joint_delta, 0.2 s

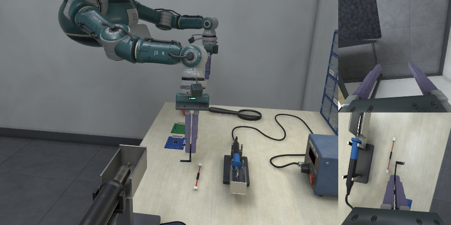R joints 60 45 -47 42 49 -85 -106, 404 -466 43, 2 -22 -98, -99 -11 0, 3. L joints 61 47 -60 75 69 -92 23, 397 295 54, 0 0 -100, 0 100 0, 80. Torso joints 500. Camera 479 -1240 421, -16 93 -34, 99 17 1

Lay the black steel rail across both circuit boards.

R481513503549503488531497
